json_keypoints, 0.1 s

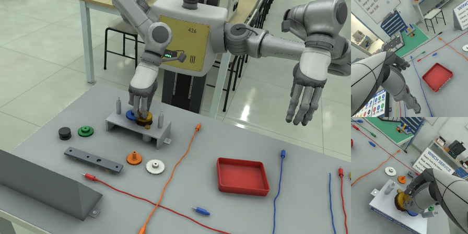R 589 8 93, 0 0 -100, 100 -9 0, 16, tips 16 34 135, 26 67 135, 7 66 135, -11 43 68. L 601 413 246, 0 0 -100, -100 0 0, 104, tips 9 10 133, 25 -112 135, 6 -113 135, -11 -113 131. Camera 1286 244 648, -78 -15 -61, -27 96 11
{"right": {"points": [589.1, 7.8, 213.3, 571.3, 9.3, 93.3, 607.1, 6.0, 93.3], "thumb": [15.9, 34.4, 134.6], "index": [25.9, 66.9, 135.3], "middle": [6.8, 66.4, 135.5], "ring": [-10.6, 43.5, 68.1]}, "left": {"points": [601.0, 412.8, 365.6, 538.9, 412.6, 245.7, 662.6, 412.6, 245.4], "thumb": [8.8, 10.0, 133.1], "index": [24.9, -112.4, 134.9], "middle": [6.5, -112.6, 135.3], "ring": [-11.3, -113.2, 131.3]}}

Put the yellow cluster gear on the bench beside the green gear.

{"right": {"points": [589.8, 7.9, 222.4, 579.3, 8.7, 102.4, 600.6, 6.7, 102.4], "thumb": [16.8, 39.7, 133.4], "index": [25.5, 65.3, 134.7], "middle": [7.1, 63.4, 133.9], "ring": [-10.6, 43.8, 66.0]}, "left": {"points": [601.1, 413.0, 365.5, 539.0, 412.7, 245.6, 662.7, 412.8, 245.3]}}
